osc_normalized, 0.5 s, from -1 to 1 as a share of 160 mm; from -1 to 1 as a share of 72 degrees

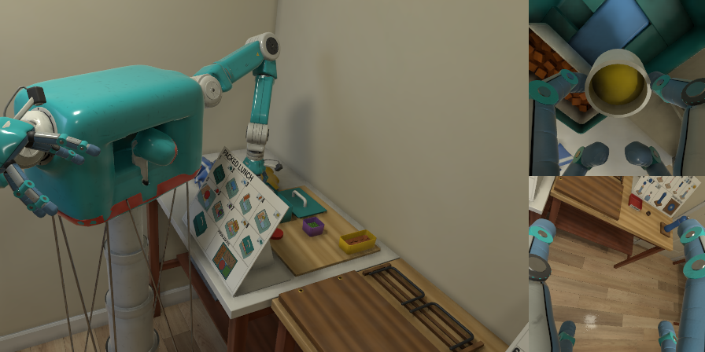R 316 -352 530, 57 52 -63, 65 -76 -5, 126, tips 0 -73 123, 72 0 123, 0 72 123, -72 0 123. L 111 462 109, -4 1 -100, 91 -40 -4, 48, tips 0 42 123, 40 0 123, 0 -19 91, -19 0 91. Base. Camera 891 -693 879, -48 75 -46, 82 57 9

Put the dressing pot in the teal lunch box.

[0.000, 0.000, 0.000, 0.000, 0.000, 0.000, -1.00, 0.000, 0.000, 0.000, 0.000, 0.000, 0.000, 0.000, 0.000, 0.000, 0.000, 0.000, 0.000, -0.002, 0.003, -0.267, 0.000, 0.000, 0.000, 0.48, 0.000, 0.000, 0.000, 0.000, 0.000, 0.000, 0.000, 0.000, 0.000, 0.000, 0.000, 0.000, 0.000, 0.000, 0.000]
